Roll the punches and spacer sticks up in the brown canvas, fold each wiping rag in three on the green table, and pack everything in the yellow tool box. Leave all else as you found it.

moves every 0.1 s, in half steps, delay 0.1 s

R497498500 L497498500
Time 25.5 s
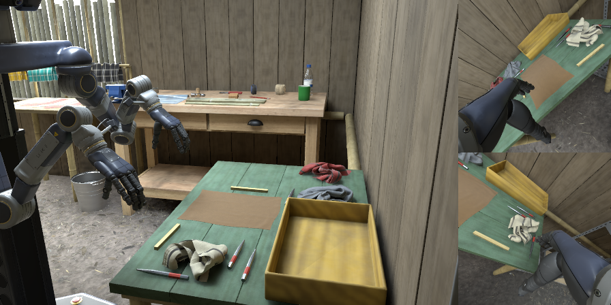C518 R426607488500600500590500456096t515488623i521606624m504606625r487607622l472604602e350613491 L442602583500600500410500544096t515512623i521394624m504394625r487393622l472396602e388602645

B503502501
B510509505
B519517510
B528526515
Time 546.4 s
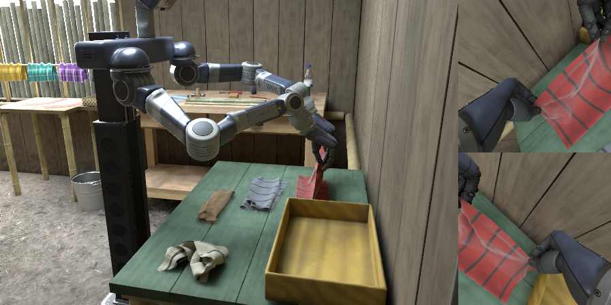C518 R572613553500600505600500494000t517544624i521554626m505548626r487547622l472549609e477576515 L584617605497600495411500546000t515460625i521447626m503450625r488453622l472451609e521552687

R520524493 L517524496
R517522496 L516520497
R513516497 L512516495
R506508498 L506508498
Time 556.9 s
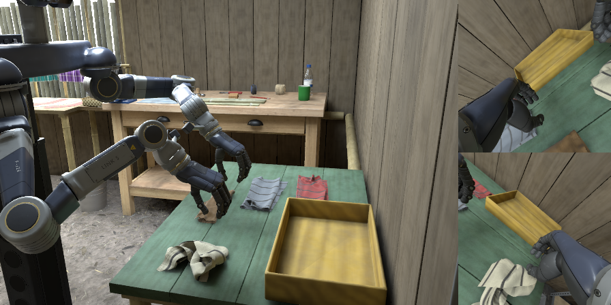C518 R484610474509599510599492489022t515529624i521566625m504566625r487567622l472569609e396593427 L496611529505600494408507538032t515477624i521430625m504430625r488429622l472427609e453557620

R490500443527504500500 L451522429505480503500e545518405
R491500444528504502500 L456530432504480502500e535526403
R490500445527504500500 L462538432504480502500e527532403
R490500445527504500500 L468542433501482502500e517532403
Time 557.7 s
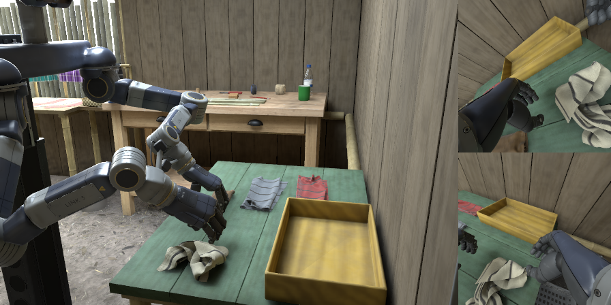C518 R480610452510587548598499481024t515527624i521566625m504566625r487567622l472569609e378600425 L479627500503600500401503511032t515477624i521430625m504430625r488429622l472427609e465568580

R491508463524508495500 L490538477
R492508467523508496500 L494536487
R495508473520508496500 L496532493498500501500e495510488
R494506478516506497500 L495526494
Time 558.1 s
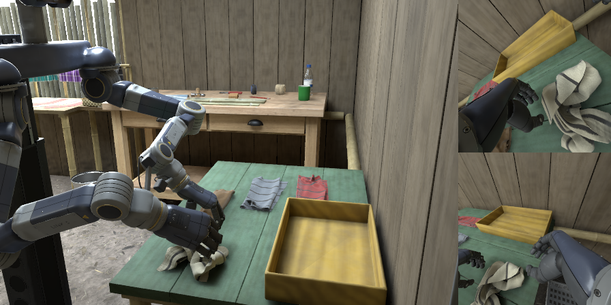C518 R479612443517575564597500475024t515527624i521566625m504566625r487567622l472569609e373604429 L477636493502600500400502506032t515477624i521430625m504430625r488429622l472427609e462574571

R496504490509504498500 L497516497
R497500497
R498498501500500500500 L498502501
hold
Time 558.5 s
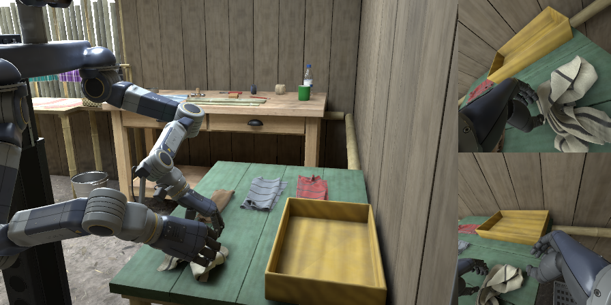C518 R478613440520571568596500473024t515527624i521566625m504566625r487567622l472569609e372605430 L477640492502600500400502506032t515477624i521430625m504430625r488429622l472427609e462575570

hold
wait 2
L500498503
R500498506 L501498504
hold
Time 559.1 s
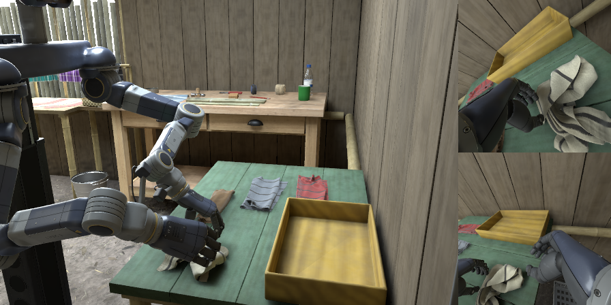C518 R478612440519571568596500473024t515527624i521566625m504566625r487567622l472569609e372605430 L477640492502600500400502506032t515477624i521430625m504430625r488429622l472427609e462575570

L498498504
hold
L500498503
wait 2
L498500501
L500504503
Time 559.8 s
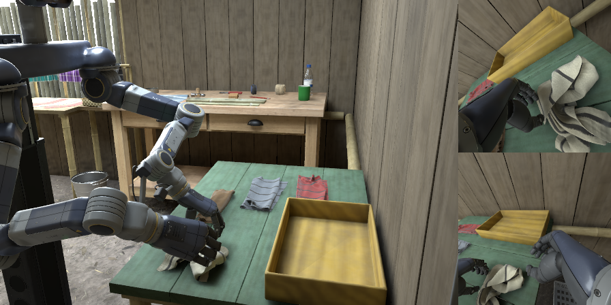C518 R479612441519571568596500473024t515527624i521566625m504566625r487567622l472569609e372605430 L477640492502600500400502506032t515477624i521430625m504430625r488429622l472427609e462575571

L498508504
L498510504
L498510504
L500512503
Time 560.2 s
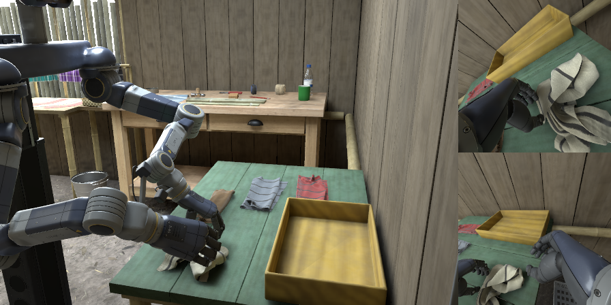C518 R479612441519571568596500473024t515527624i521566625m504566625r487567622l472569609e372605430 L477641493502600500400502506032t515477624i521430625m504430625r488429622l472427609e462576571

L500512503
L498510504
L498508504
hold
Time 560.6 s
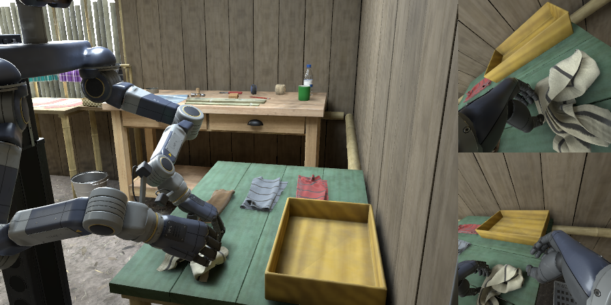C518 R479612441519571568596500473024t515527624i521566625m504566625r487567622l472569609e372605430 L477644493502600500400502506032t515477624i521430625m504430625r488429622l472427609e461577571

L500502503
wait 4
Lt499501500i501499500
Lt499501501
hold
hold
hold
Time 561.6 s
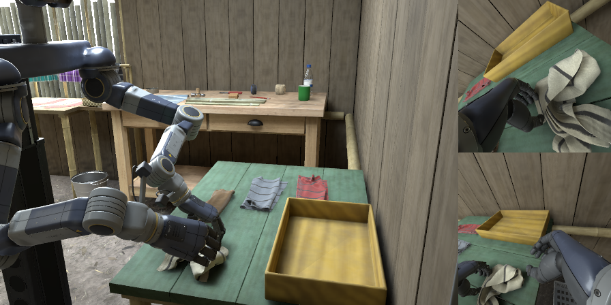C518 R478612441519571568596500473024t515527624i521566625m504566625r487567622l472569609e372605430 L477644493502600500400502506033t515477625i522429625m504430625r488429622l472427609e461577571

Lt500494500i499504500m500504500r500506500l500505500
L501504504
Lt500493499i500505500m500504500r500506500l500505500
L504506505t500494499i500505500m500504500r500506500l500505500
L504504505t500495499i500505500m500504500r500506500l500505500
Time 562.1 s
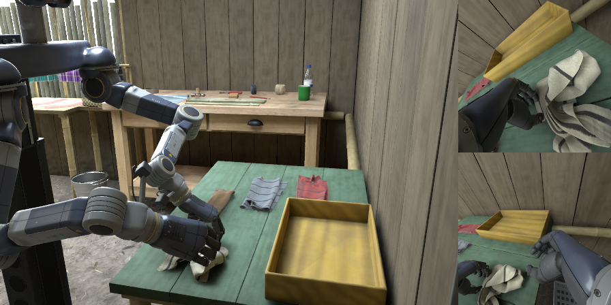C518 R478612441519571568596500473024t515527624i521566625m504566625r487567622l472569609e372605430 L477644493501600500400501506025t515473625i521433625m504433625r488435622l472431609e461577572

L502504506t500496500i500505500m500504500r500506500l500506500
L502504506i500505500m500504500r500506500l500506500
L501504504t500497500i500505500m500504500r500506500l500506500
L501504504t500496500i500505500m500504500r500506500l501506500
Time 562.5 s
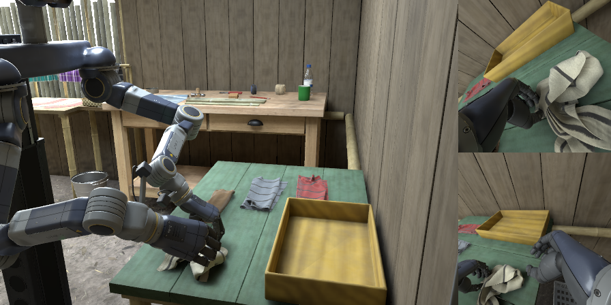C518 R478612441519571568596500473024t515527624i521566625m504566625r487567622l472569609e372605430 L478644494502600500400502506015t515469624i521439625m504438625r488442622l472438609e461577572

L503504503t500496500i500506500m500504500r500506499l501506500
L503504503t500496500i500506500m500504500r500506499l500506500
L501504504t500496500i500506500m500505500r500506500l500506500
L500504506t500495500i500506499m500505500l500505500
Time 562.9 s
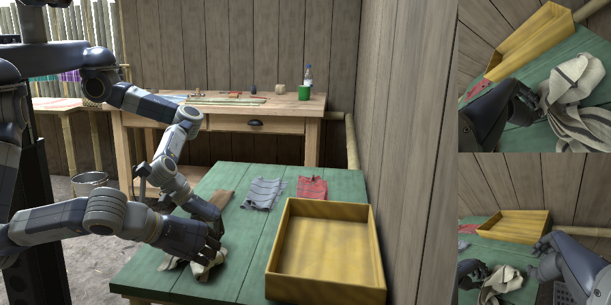C518 R478612441519571568596500473024t515527624i521566625m504566625r487567622l472569609e372605430 L479644494502600500400502506006t515465624i521445626m504443625r488449621l472446610e461577572

L500504506t500495500i500506499m500505500r500502500
Lt500494500i500506499m500505500
Lt499499499m500506499
Lt499496499i499504499m500504499
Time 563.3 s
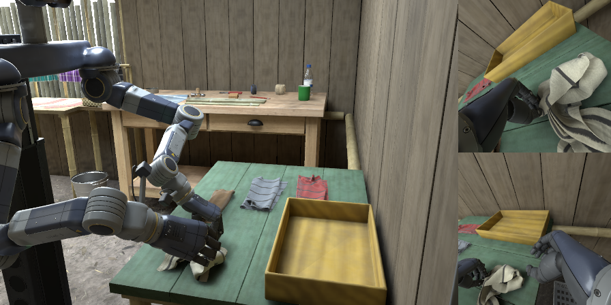C518 R478612441519571568596500473024t515527624i521566625m504566625r487567622l472569609e372605430 L479644494502600500400502506000t516463625i522448626m504448626r488453622l472451610e461577573

Lt500486496i498508497m500503498
Lt501477492i498512495m501504497
Lt502471488i498516493m501506496
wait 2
Lt502472488
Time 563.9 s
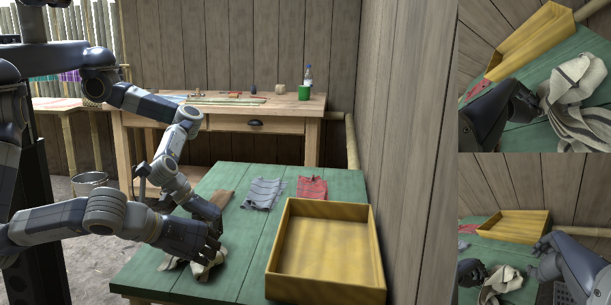C518 R478612441519571568596500473024t515527624i521566625m504566625r487567622l472569609e372605430 L479644494502600500400502506000t516462625i522448626m504449626r488453622l472451610e461577573

L500502503e502496496
L498496501e505490496
L498490501
L498480501
L500474500
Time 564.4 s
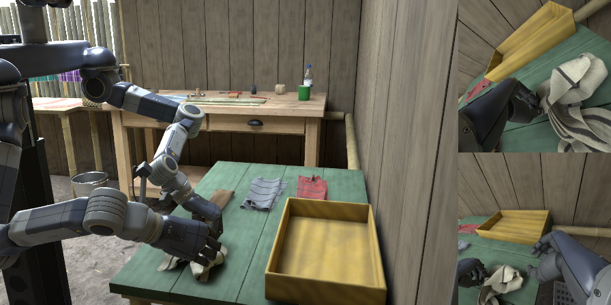C518 R479613441519571568596500473024t515527624i521566625m504566625r487567622l472569609e372605430 L479644494502600500400502506000t516462625i522448626m504449625r488453622l472451610e462576573

L500472500
L498472501
L501466502500502500500
L504458499500504500500
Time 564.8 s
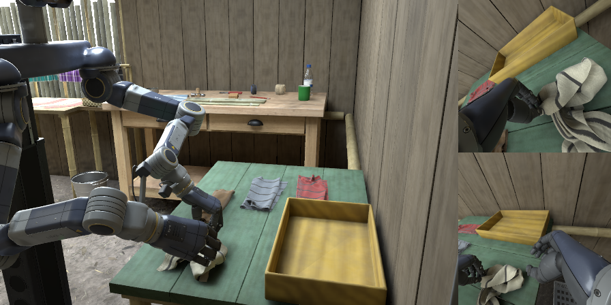C518 R478612441519571568596500473024t515527624i521566625m504566625r487567622l472569609e372605430 L479638494502600500400502506000t516462625i522448626m504449625r488453622l472451610e463574573

L507450499500504500500e510472502
L507446499500504500500e511468504
L507442499500504500500e510470505
L508442501501504502500e508472503
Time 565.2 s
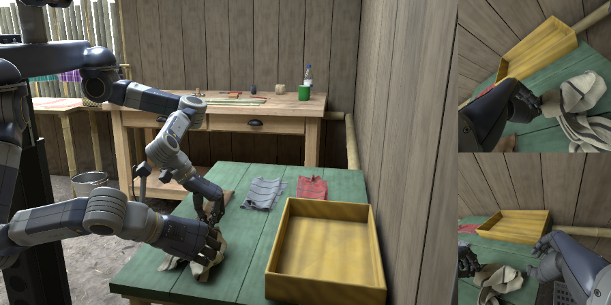C518 R479612441519571568596500473024t515527624i521566625m504566625r487567622l472569609e372605430 L481628493502600500400502509000t516462625i522448626m504449625r488453622l472451610e465568574

L508442501501506502500e508472506
L507444499498506501500e507472505
L507444499498504501500e507470505
L508444501500504500500
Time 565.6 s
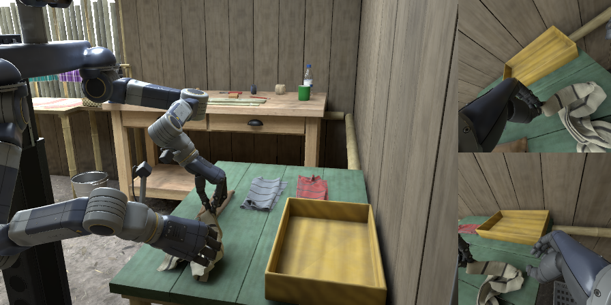C518 R479612441519571568596500473024t515527624i521566625m504566625r487567622l472569609e372605430 L483615493501600500401501513000t516461625i522448626m504450625r488453622l472451610e466562575

L508442501500506500500
L509442498
L509440498500504500500
L507436499500506500500e504466502
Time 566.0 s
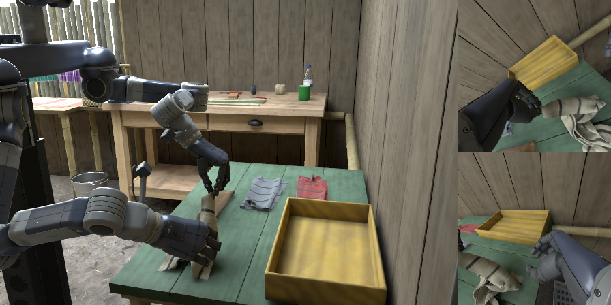C518 R479612441519571568596500473024t515527624i521566625m504566625r487567622l472569609e372605430 L485603492501600500401501516000t515461625i522448626m504450625r488453622l472451610e467556575

Re499496493 L508434501e503462500
L508434501500504500500e502466496
L507434499500506500500e502466499
L507434499500506500500
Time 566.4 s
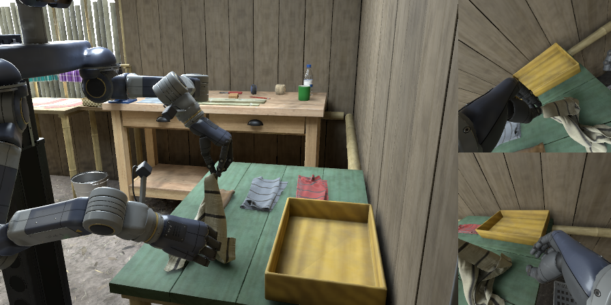C518 R478612441519571568596500473024t515527624i521566625m504566625r487567622l472569609e372604430 L487589492500600500402500520000t515461625i522448626m504450625r488453622l472451610e468549575

L508434501500504500500
L508434501500504500500
L508434501500504500500
L507436499500504500500e497466497
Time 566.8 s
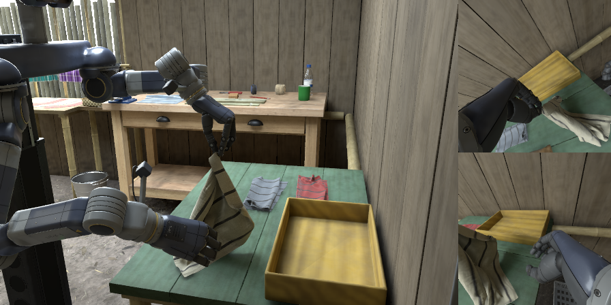C518 R479612441519571568596500473024t515527624i521566625m504566625r487567622l472569609e372605430 L489575491500600500403500523000t515461625i522448626m504450625r488453622l472451610e468542574

L507442499500504500500
L504452499500504500500
L501470502
L500486503
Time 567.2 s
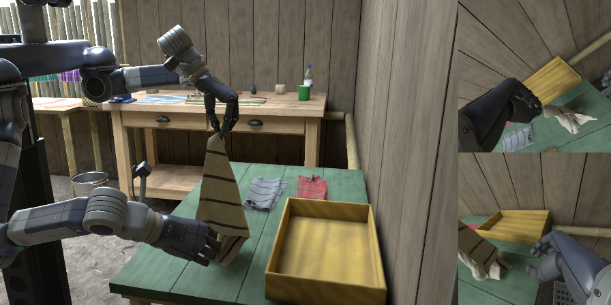C518 R478612441519571568596500473024t515527624i521566625m504566625r487567622l472569609e372604430 L491562490500600501404500527000t515461625i522448626m504450625r488453622l472451610e467535573

L500494503
hold
hold
hold
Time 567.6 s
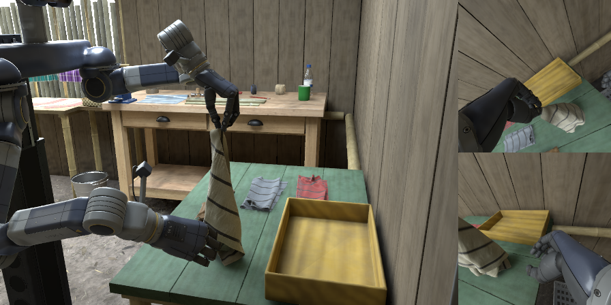C518 R479613441519571568596500473024t515527624i521566625m504566625r487567622l472569609e372604430 L491561491500600501404500527000t515461625i522448626m504450625r488453622l472451610e467534573

hold
hold
hold
hold
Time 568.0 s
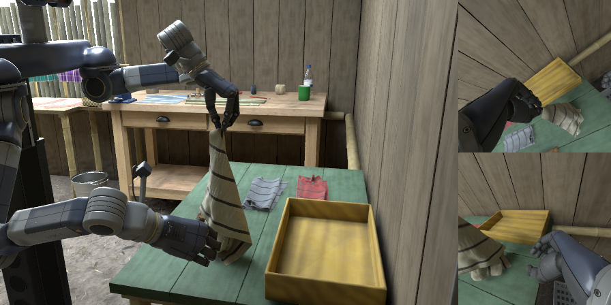C518 R479612441519571568596500473024t515527624i521566625m504566625r487567622l472569609e372604430 L491561491500600501404500527000t515461625i522448626m504450625r488453622l472451610e467534573

hold
hold
hold
hold
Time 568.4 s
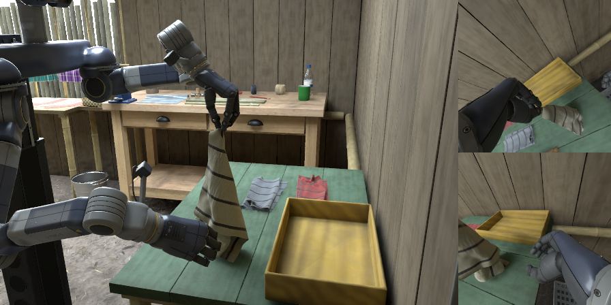C518 R479612441519571568596500473024t515527624i521566625m504566625r487567622l472569609e372604430 L491561491500600501404500527000t515461625i522448626m504450625r488453622l472451610e467534573

hold
hold
hold
hold
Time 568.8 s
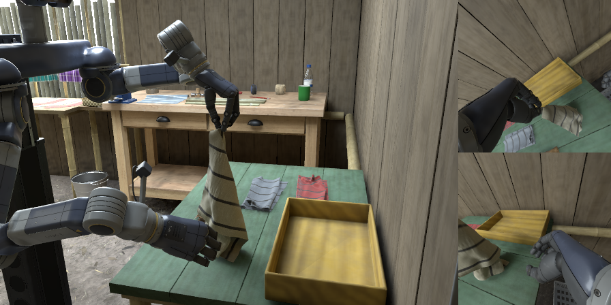C518 R479612441519571568596500473024t515527624i521566625m504566625r487567622l472569609e372604430 L491561491500600501404500527000t515461625i522448626m504450625r488453622l472451610e467534573

hold
hold
hold
hold
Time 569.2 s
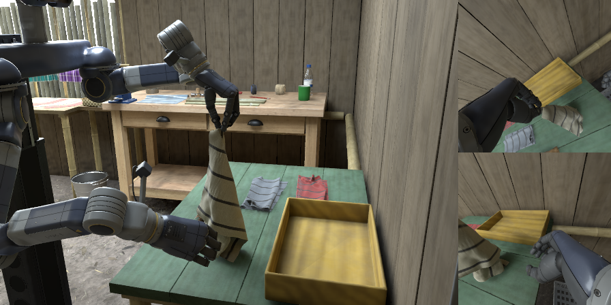C518 R479612441519571568596500473024t515527624i521566625m504566625r487567622l472569609e372604430 L491561491500600501404500527000t515461625i522448626m504450625r488453622l472451610e467534573

hold
hold
hold
hold
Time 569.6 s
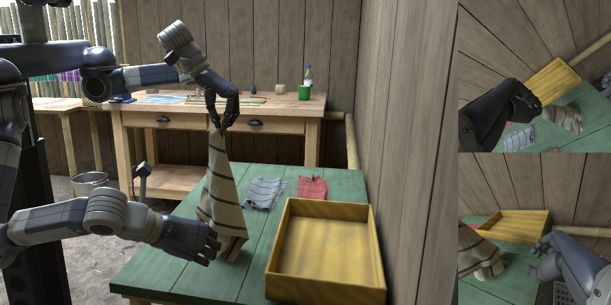C518 R479612441519571568596500473024t515527624i521566625m504566625r487567622l472569609e372604430 L491561491500600501404500527000t515461625i522448626m504450625r488453622l472451610e467534573

hold
hold
hold
hold
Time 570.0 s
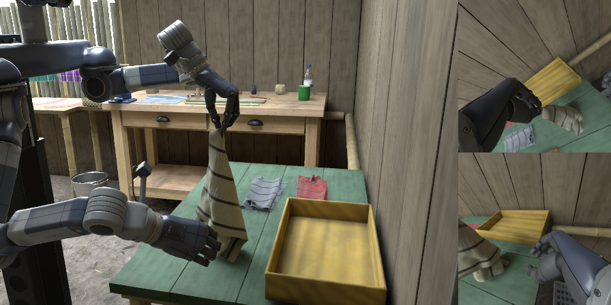C518 R479612441519571568596500473024t515527624i521566625m504566625r487567622l472569609e372604430 L491561491500600501404500527000t515461625i522448626m504450625r488453622l472451610e467534573

hold
hold
hold
hold
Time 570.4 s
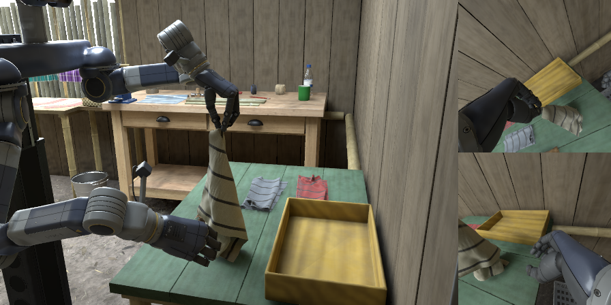C518 R479612441519571568596500473024t515527624i521566625m504566625r487567622l472569609e372604430 L491561491500600501404500527000t515461625i522448626m504450625r488453622l472451610e467534573

hold
R497498503
R497496505500504500500
R491494511502510499500 L500498503500496500500
R486492515503516497500 L500496503500492500500
R483488520503522497500 L501494502499488498500
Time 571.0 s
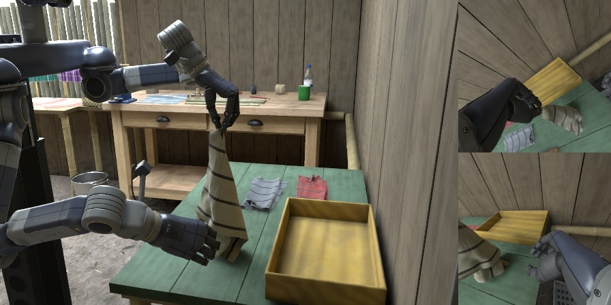C518 R478612441522570568595500470024t515527624i521566625m504566625r487567622l472569609e371606431 L491561491500600501403500525000t515461625i522448626m504450625r488453622l472451610e467534572

R480486523502524499500 L501492502499484498500
R479486524502526499500 L503492500500482500500
R479486524503528497500 L504492499500480500500
R480486526503526497500 L504492502500480500500
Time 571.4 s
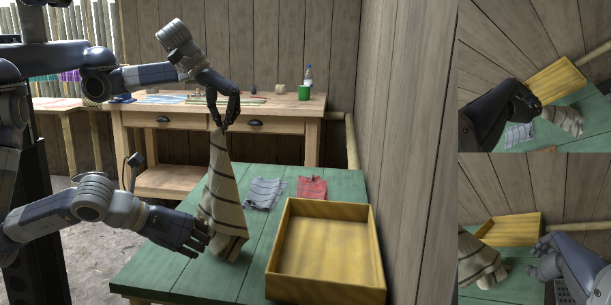C518 R475609445535569564588499453024t515527624i521566625m504566625r487567622l472569609e365612440 L492560490500600500401500515000t515461625i522448626m504450625r488453622l472451610e467533569

R480486526504526499500 L504492502500480500500
R480486526504526499500e489522555 L504492502500480500500e494486481
R480486523503526497500e490520556 L503490500500480500500
R481486524503526497500 L503490500500480500500
